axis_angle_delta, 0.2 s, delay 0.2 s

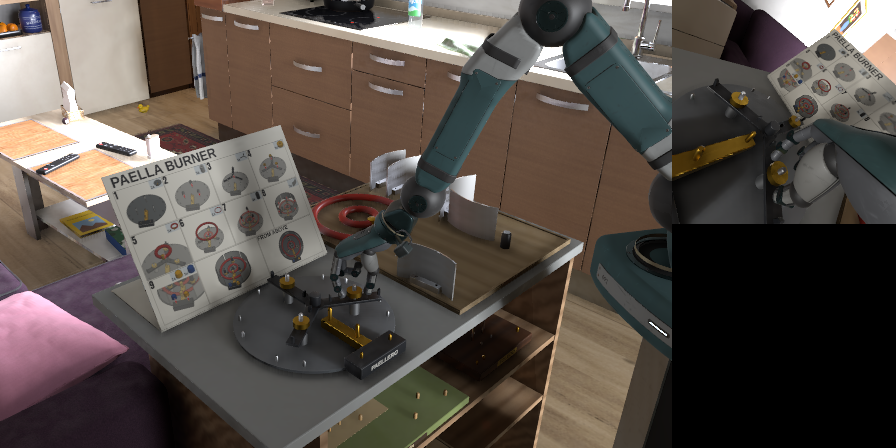R 495 -273 63, 0 0 -100, 83 -56 0, 14, tips 1 26 124, 29 66 126, 7 44 69. Base. Camera 778 742 751, -21 -86 -46, -97 23 1

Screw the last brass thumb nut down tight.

position: 0.0 0.0 0.0; gripper: 0.0; thumb: 0.9 1.7 -0.2; index: -0.5 -1.8 -0.4; middle: 0.0 0.0 0.0
base: 0.0 0.0 0.0
